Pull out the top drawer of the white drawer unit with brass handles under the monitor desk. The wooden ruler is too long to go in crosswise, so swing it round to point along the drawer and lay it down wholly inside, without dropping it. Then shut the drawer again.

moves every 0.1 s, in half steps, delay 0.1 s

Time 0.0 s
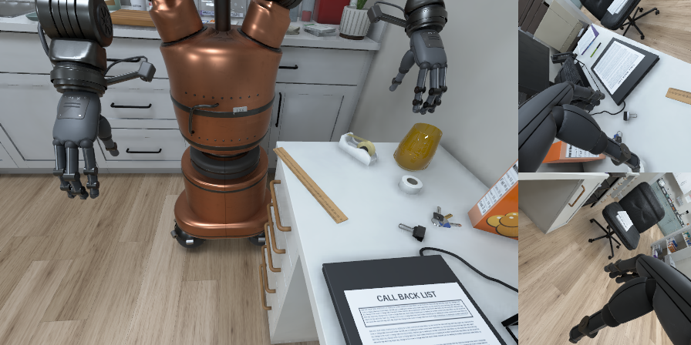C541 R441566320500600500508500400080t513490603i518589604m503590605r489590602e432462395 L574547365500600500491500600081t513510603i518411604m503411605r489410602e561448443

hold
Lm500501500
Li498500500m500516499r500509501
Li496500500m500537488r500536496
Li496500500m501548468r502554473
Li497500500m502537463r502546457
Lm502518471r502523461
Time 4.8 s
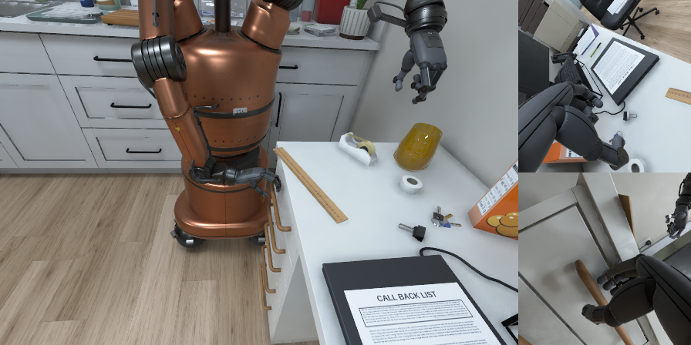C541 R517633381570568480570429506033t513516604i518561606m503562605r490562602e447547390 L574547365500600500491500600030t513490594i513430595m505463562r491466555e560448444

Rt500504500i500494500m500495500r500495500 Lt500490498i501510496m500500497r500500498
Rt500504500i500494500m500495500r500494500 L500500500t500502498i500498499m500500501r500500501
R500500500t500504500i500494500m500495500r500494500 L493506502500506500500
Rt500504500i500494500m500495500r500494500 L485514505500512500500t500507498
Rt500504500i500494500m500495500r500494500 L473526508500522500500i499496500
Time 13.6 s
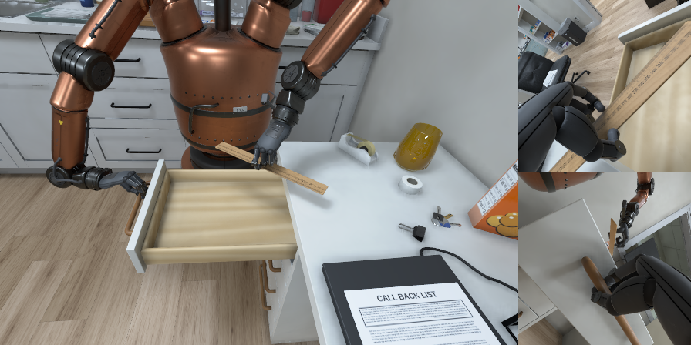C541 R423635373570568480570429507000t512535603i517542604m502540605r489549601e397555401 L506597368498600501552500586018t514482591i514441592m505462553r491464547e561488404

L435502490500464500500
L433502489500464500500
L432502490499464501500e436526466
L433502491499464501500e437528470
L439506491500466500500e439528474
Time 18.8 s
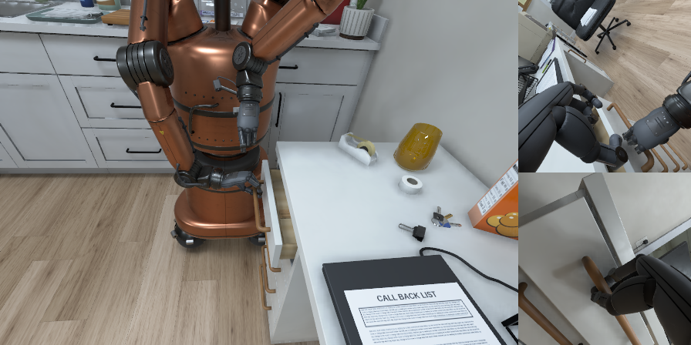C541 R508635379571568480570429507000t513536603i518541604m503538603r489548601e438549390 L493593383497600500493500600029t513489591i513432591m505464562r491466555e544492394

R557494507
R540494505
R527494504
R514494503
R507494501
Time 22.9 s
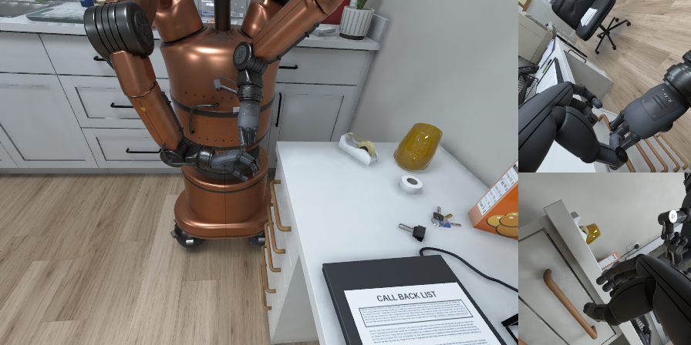C541 R499618381571568480570429506028t513519604i518560605m503560605r489560602e433531382 L494593383497600500493500600029t513489591i513432591m505464562r491466555e545492394

done
